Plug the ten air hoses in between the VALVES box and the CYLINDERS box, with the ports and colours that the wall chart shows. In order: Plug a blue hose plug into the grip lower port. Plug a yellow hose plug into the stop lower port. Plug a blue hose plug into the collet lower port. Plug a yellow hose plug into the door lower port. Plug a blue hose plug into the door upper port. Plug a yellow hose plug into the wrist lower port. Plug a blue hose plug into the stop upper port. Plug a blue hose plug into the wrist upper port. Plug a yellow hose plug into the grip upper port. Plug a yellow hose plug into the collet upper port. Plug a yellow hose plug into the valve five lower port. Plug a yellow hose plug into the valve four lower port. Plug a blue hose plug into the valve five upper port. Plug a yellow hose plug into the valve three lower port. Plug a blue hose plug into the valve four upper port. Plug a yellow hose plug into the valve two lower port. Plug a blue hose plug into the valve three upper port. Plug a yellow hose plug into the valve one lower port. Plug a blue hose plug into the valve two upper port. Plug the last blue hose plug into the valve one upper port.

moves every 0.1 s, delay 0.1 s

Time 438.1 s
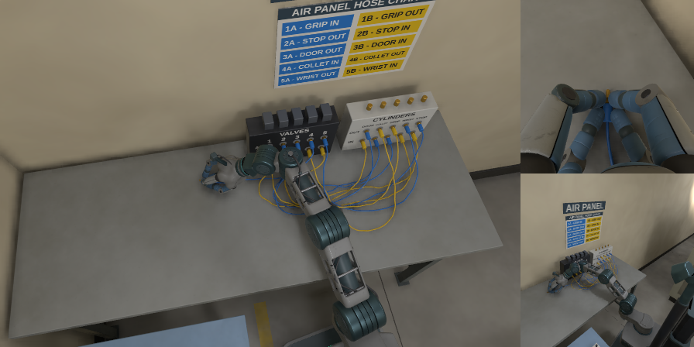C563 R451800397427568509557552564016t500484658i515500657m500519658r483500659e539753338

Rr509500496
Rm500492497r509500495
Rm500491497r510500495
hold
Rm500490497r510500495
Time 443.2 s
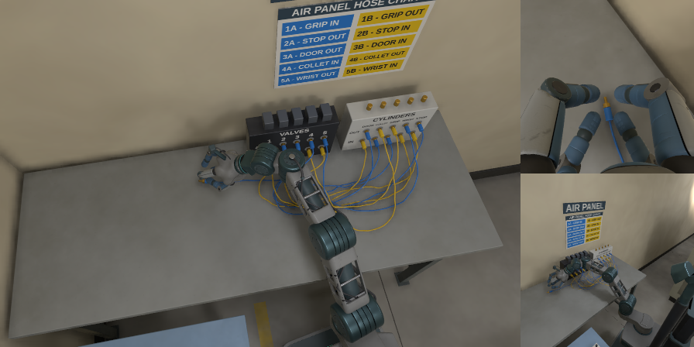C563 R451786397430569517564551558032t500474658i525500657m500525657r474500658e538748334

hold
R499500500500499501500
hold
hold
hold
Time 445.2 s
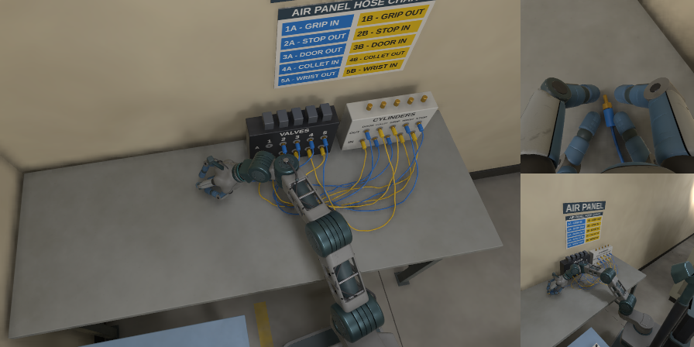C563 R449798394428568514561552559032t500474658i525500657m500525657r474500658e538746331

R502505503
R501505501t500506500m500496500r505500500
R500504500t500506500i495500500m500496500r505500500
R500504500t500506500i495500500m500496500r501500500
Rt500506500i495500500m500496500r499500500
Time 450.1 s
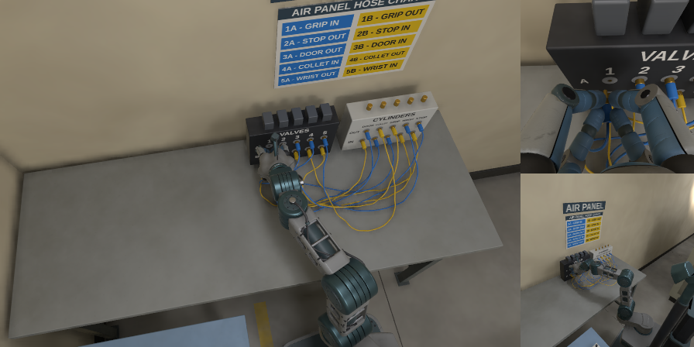C563 R504773405491568572575552460014t500485657i516500658m500518658r482500658e542725295

Rm500477487
hold
Rr523500487
hold
R499501501m500476487
R499502503500499500500m500476486r524500487
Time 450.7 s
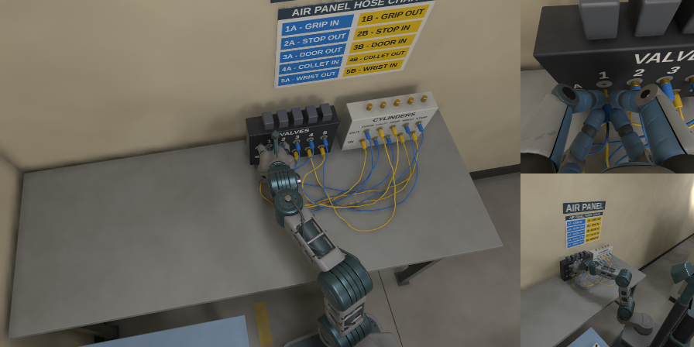C563 R504773406493568573575552459014t500485657i516500658m500517658r483500658e541725296

R499502504
R499501504m500475486r524500486
R499500504
R499500505m500475485r525500486
R500499506m500474485
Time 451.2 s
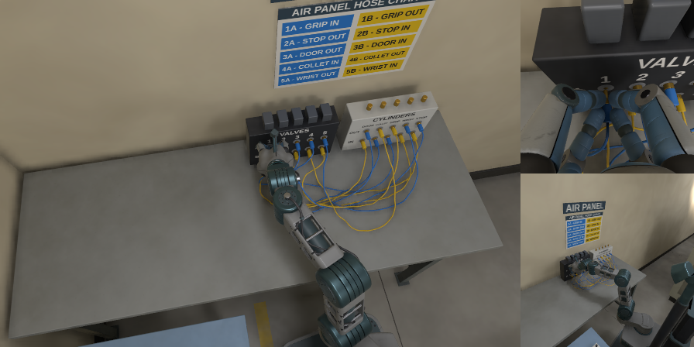C563 R503774408493569572575551459014t500485657i516500658m500517658r483500658e540726298

R499499506r525500485
hold
Rm500474484
Rm500473484r526500485
hold
hold
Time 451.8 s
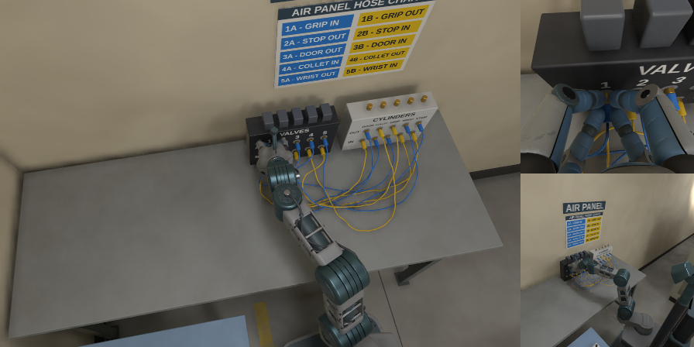C563 R503773409493569572575551459014t500485657i516500658m500517658r483500658e540726299

R499500504r526500484
R499500506m500472483
R499500506501500501500r527500484
R499500505
R499501506m500471483
R499501506502500500500m500471482r527500483
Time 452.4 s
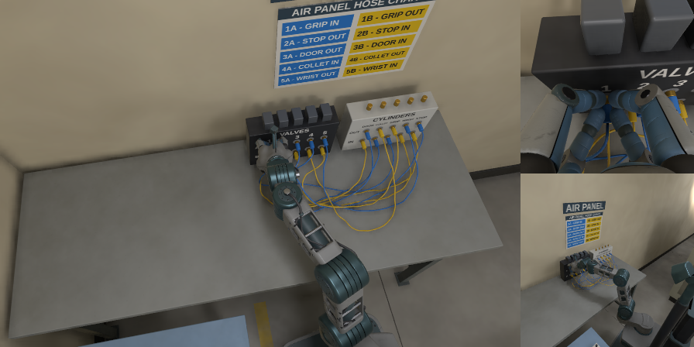C563 R503773411492568572575552459014t500485657i516500658m500517658r483500658e540727300

hold
R499501507r528500483
Rm500470482
Rt500499501
R499501508
Rm500470481
R499501509t500498501r529500482
Rm500469481
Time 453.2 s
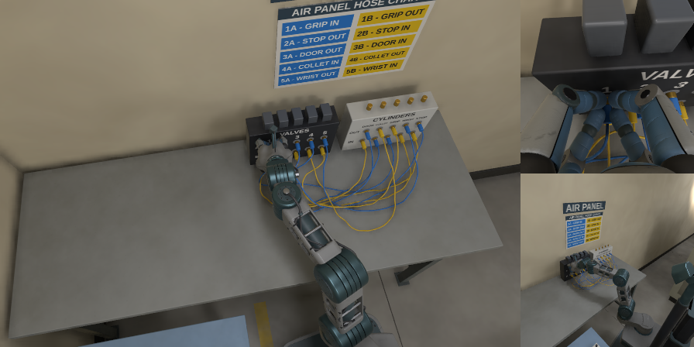C563 R502773411492568573575552459011t500486657i515500657m500517658r483500658e539727301

Rt500497501i501500500
Rt500496502
hold
Rt500495502i502500501m500469480r529500482
hold
Rt500494502i503500501m500468480
R499502509r530500481
R499502510t500494503
R499501510502500501500t500493503
hold
R499501511t500492504i504500502m500467480
R499501511502501500500m500467479
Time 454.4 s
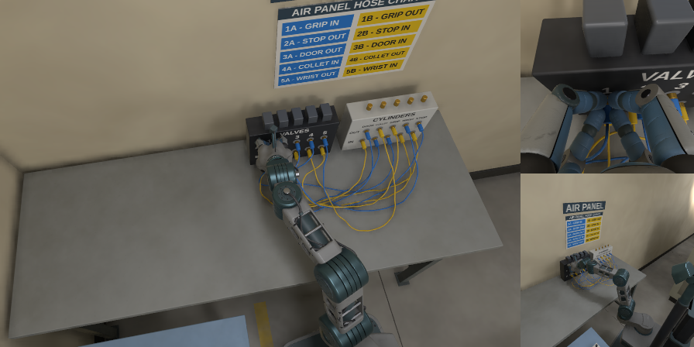C563 R502773411492568573575552460011t500486656i514500657m500517658r484500658e539727301

Rr531500481
Rt500491504
R499502511502500501500i505500503
Rt500490505m500466479
hold
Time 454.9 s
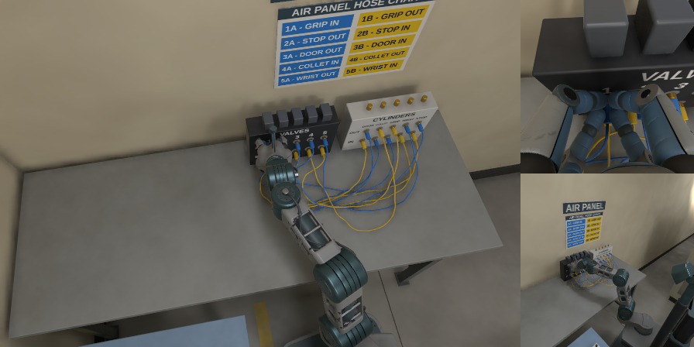C563 R502773411492568573576552460011t500487656i514500657m500517658r484500658e539727301

Rt500485504i510500502m500470479r527500481
R500502509507500501500t500483504i511500502m500471479r526500481
R500502506513501502500t500481504i513500503m500472480r525500482
R500501504516501503500t500473504i521500503m500480483r517500485
R500500503516500502500t500472504i521500503m500482484r515500486
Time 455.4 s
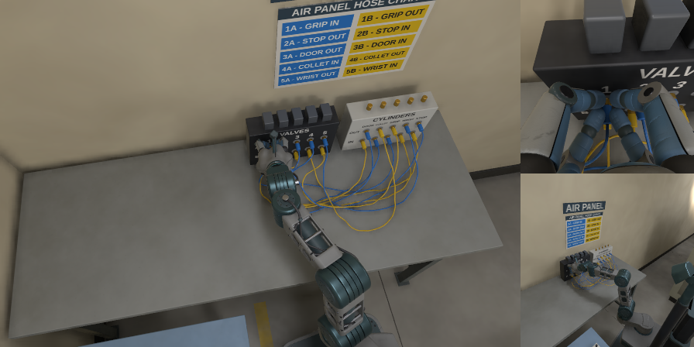C563 R503774411492557582574558467015t500482655i519500657m500517656r483500656e540725296

R500499504511500501500t500472504i521500502m500484485r514500486
R499499504t500474505i519500503m500488489r512500489
R499499505501500501500t500475506i517500503m500490491r510500492
Rt500489504i504500502m500499500r501500500
Rt500498502i494500499m500500502r501500501
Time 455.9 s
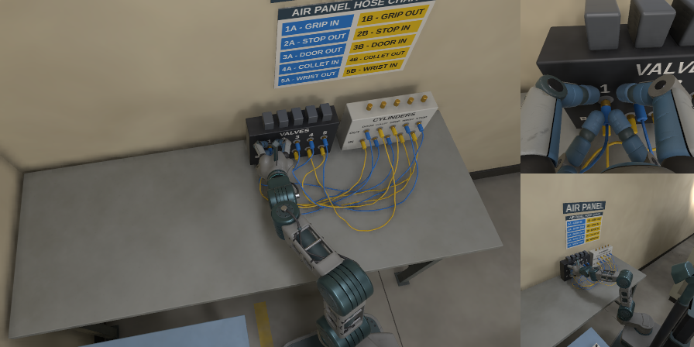C563 R503774410491548587574562473021t500474654i529500656m500514651r482500652e541725293

Rt500503500i488500497m500498501r504500500
Rm500500501r503500500
hold
Rt500495503i507500504m500513505r488500505
Rt500494504m500515506r485500506
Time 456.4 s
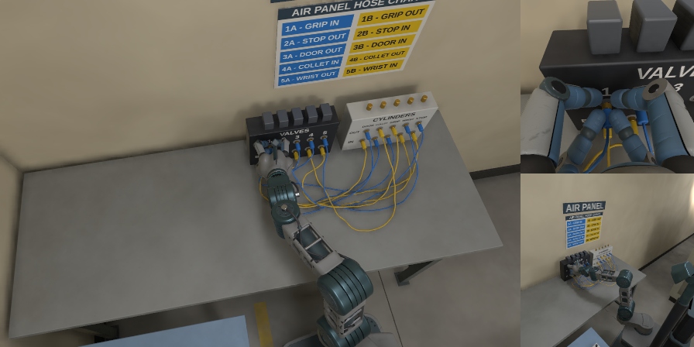C563 R503773411491548587574562474018t500479653i519500654m500516653r483500653e541725294

Rt500492505m500517506r485500506
Rt500491505i506500502m500510503r495500502
Rt500489506i507500503m500501500
R500506502502498500500t500488505i507500502m500497499r502500499
R501514497506494501500t500487505i507500502
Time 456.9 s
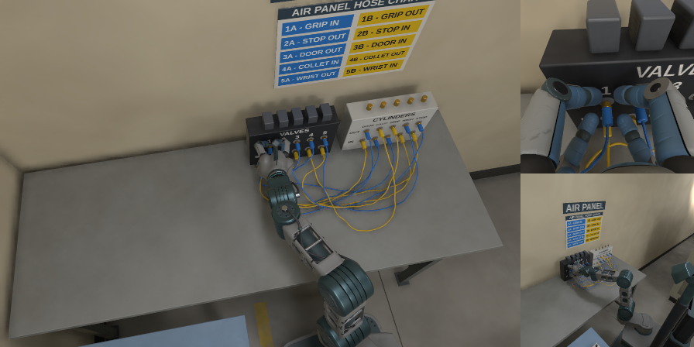C563 R503773410490547588574563475034t500477656i526500657m500530658r471500658e541725293

R502517494507493501500t500500502i497500501m500493499r507500499
R501511496504496501500t500505500i495500500
Rt500510498i494500499m500494499
Rt500506498i495500498m500496499r504500499
Rt500512494i483500492m500484492r516500492
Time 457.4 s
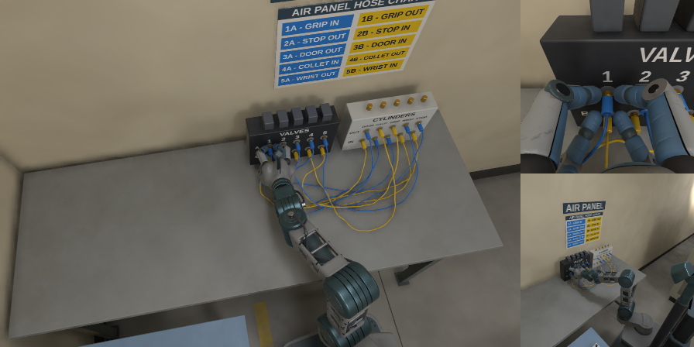C563 R503778409484541590574565484025t500479658i523500657m500523657r478500657e544724291

Rt500503498i495500498m500496498r504500498
Rt500507497i490500495m500490495r510500495
Rt500509496i486500493m500486493r514500493
Rt500511495i484500492m500484492r516500492
Rt500510495i485500492m500485492r516500492
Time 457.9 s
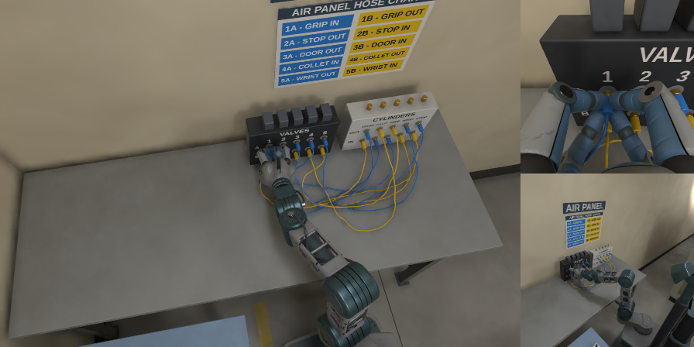C563 R503778409484541590574565484010t500486654i515500654m500515654r486500654e544724291

Ri485500492m500485492r516500491
Rt500510495i484500491m500484491r516500490
Rt500511494i483500490r517500489
Rm500483490r518500489
Ri482500489
R500499500t500513492i479500487m500480487r521500486
R500498502t500515492i478500486m500478486r523500485
R500499504
R500499505t500514492
R499500506501500500500
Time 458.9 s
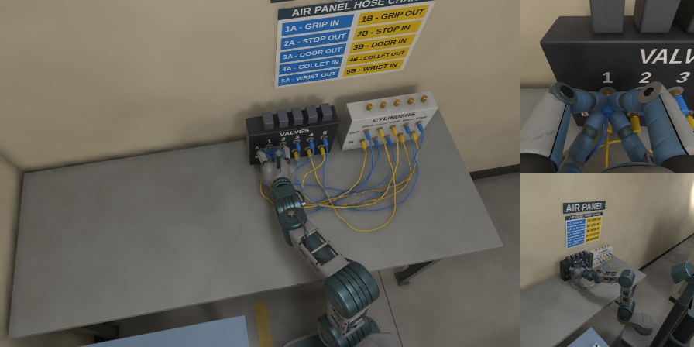C563 R503777409483541590574565484009t500486654i514500654m500514654r486500654e544724292

R499500506
R499500507
hold
R499500507
hold
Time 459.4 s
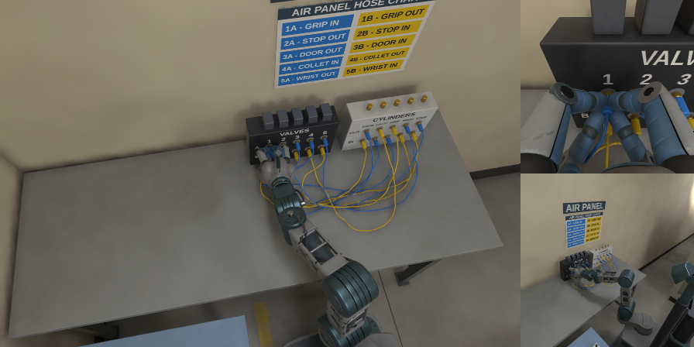C563 R503777410484541590574565484008t500487654i514500653m500514654r486500654e543724292

R500500507
hold
R499500508500500500500
hold
Rt500511494i482500489m500482489r518500489
R500500505t500504498i493500496m500493496r507500496
R501500502t500499500i501500500m500501500r499500500
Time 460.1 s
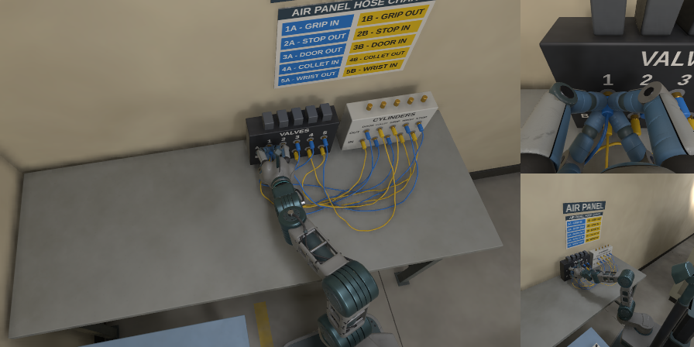C563 R503777410484541590575565484009t500486654i514500653m500515654r486500654e543724292

R501500499t500497500i503500500m500503500r497500500
R502500496t500497500i503500500m500503500r497500500
R502499492
R502499490t500499500m500501500
R501500493t500498500r499500500
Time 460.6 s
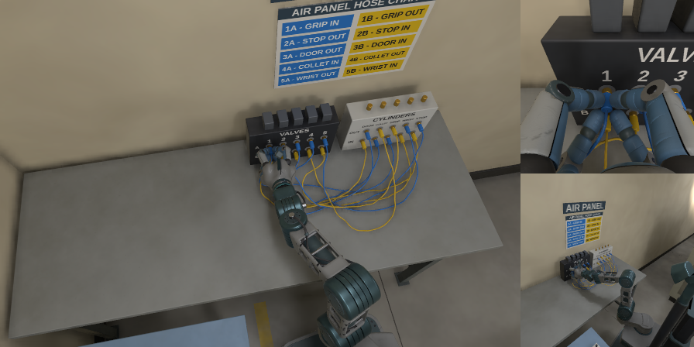C563 R504777407484540590574565484016t500483654i517500654m500518654r482500654e544724290

Rt500495502i504500502m500504502r496500502
Rt500494503i506500503m500505503r494500503
Rt500495502i506500503m500506503r494500502
Rt500496502i505500503r495500502
R501498496499500500500t500496501i505500502m500505501r495500501
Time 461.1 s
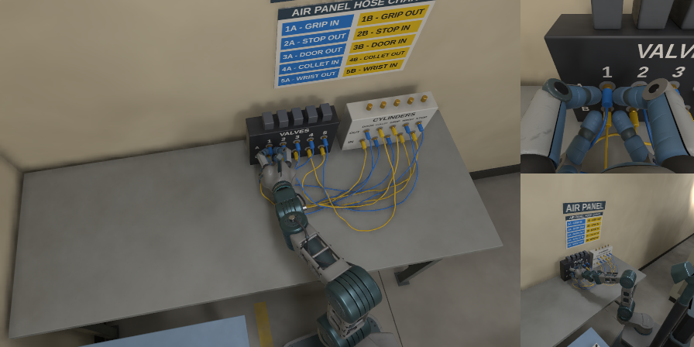C563 R504777406484541590574565484028t500476657i523500657m500523657r476500657e545724289

R502495489497500499500i504500501
R503488483494500499500
R504477479490500498500t500499500
R506470473489500498500m500501500
R507468466493500499500
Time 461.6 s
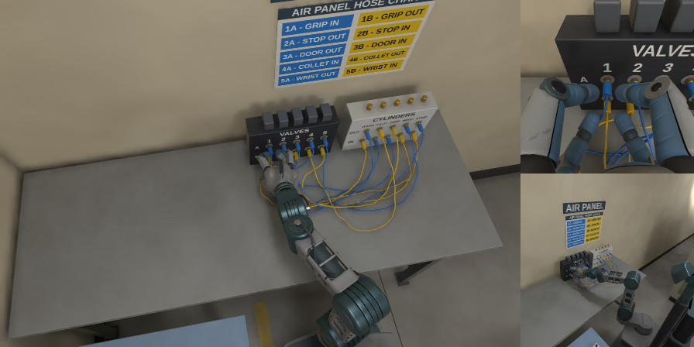C563 R505769397485552584576561477035t500473658i527500658m500527657r473500657e549723280

R507471461495500499500t500490500i510500500m500510500r490500500
R508475458496500499500t500483500i517500500m500517500r483500500
R509479456496500499500i516500500m500516500r484500500
R509483454496500499500
R509485453495501499500
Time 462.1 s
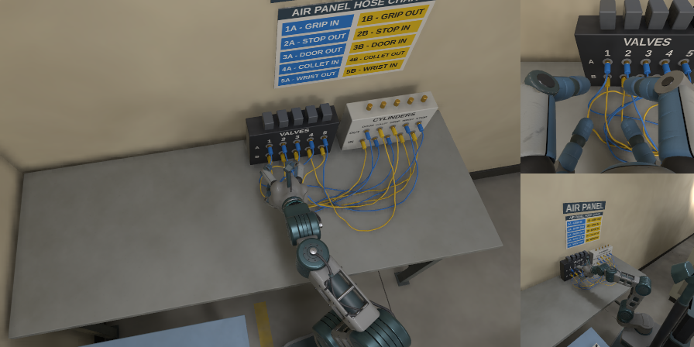C563 R510756374485557580577558473067t500457658i543500658m500543657r457500658e558725262

R509486453495501499500
R508488454496500499500e507507471
R508490456496500499500
R507491461496501499500
R506493471
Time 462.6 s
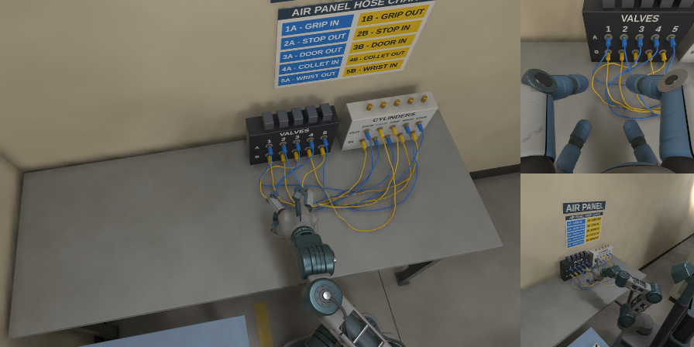C563 R514750350485563576577555469070t500456658i544500658m500545657r456500658e563729248

R504496481
R502498491499500499500
hold
hold
hold
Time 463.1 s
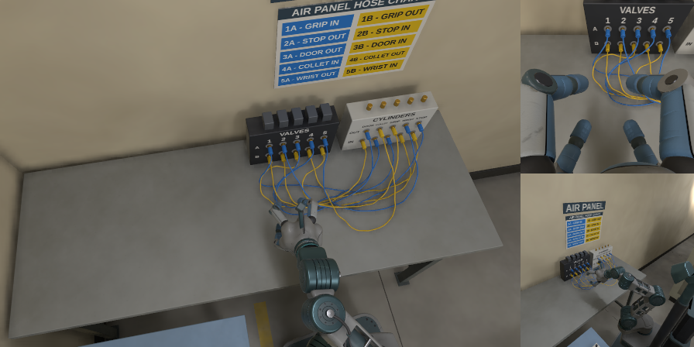C563 R515749345486564576578554468070t500456658i544500658m500545657r456500658e563729245

hold
hold
hold
hold
hold
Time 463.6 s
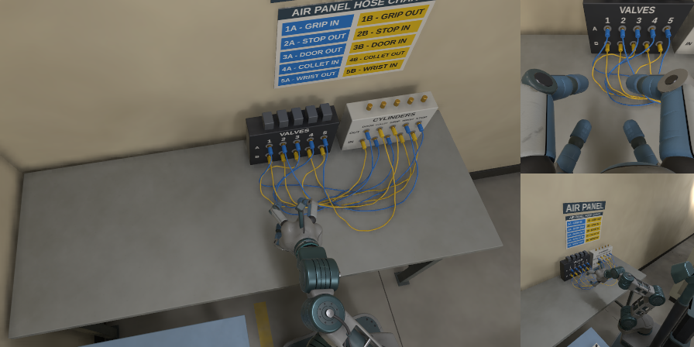C563 R515749345486564576578554468070t500456658i544500658m500545657r456500658e563729245

hold
hold
hold
hold
hold
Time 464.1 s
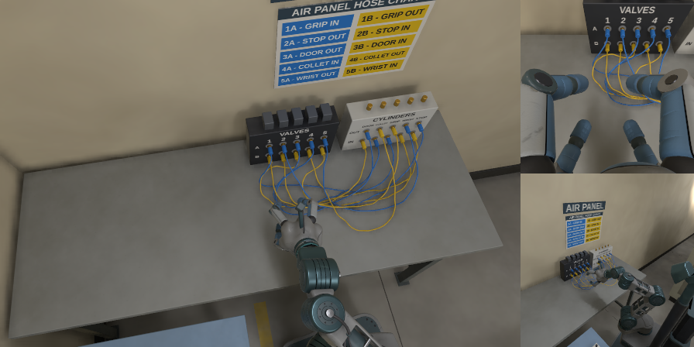C563 R515749345486564576578554468070t500456658i544500658m500545657r456500658e563729245

done
